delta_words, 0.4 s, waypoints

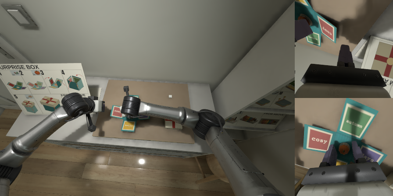R -95 600 264, -15 94 31, 90 0 44, 44. L -241 565 263, 22 91 36, -98 21 7, 0. Base. Head -4 60. Camera 660, 0 87 49, 100 0 0

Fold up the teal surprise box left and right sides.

R right 79 up 29 near 10 tipnear 1 cw 16 tipleft 11 close 36 L right 4 down 4 away 2 B500500500 E501500
